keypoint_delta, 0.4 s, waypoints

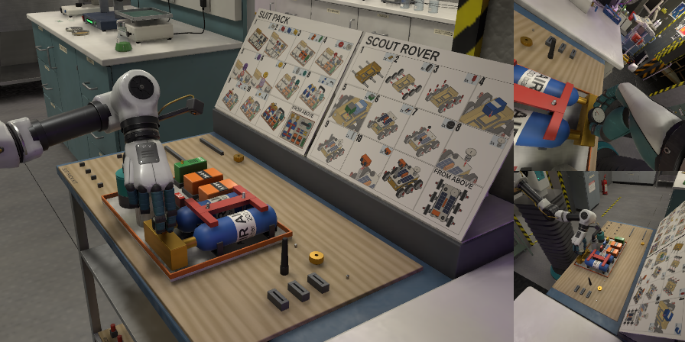R -164 470 827, 0 100 0, 32 0 -95, 30, tips 15 24 124, 24 68 126, 6 69 125, -10 42 56, -22 42 51. Base. Camera 535, 0 42 91, 100 0 0

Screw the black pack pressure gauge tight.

R499500501475499501525499497t500493500i499509500m500508500r500498503l500499504 B500500500
